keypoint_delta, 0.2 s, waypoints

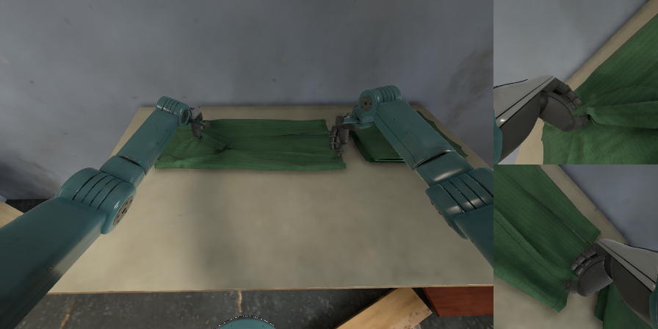R 310 474 490, 0 97 -25, 0 25 97, 24, tips 15 27 124, 21 66 125, 4 67 125. L -183 474 589, 0 99 17, 0 17 -99, 24, tips 15 -27 124, 21 -66 125, 4 -67 125. Base. Head 0 49. Camera 513, 0 75 66, 100 0 0

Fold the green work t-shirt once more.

R501485505500497490500503509t500495500i500505500m500504500 L498475503500503488500499511t500507500i500493500m500494500 B500500500
